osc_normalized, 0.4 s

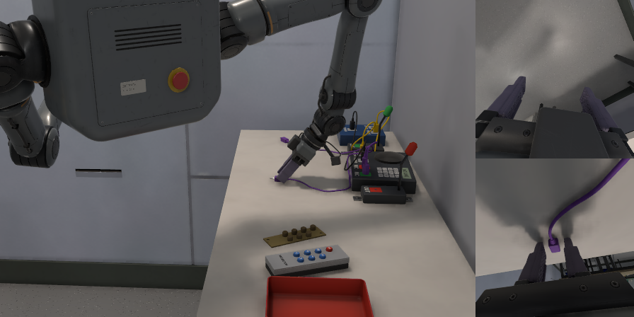R 128 -508 800, 42 43 -80, -72 69 0, 32. L 532 -55 900, 0 0 -100, 0 -100 0, 94. Base. Camera -1034 486 1416, 76 -55 -35, -59 -81 -1

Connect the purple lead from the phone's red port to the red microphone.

[0.000, 0.000, 0.000, 0.000, 0.000, 0.000, 0.84, 0.000, 0.000, 0.000, 0.000, 0.000, 0.000, -1.00, 0.000, 0.000, 0.000]
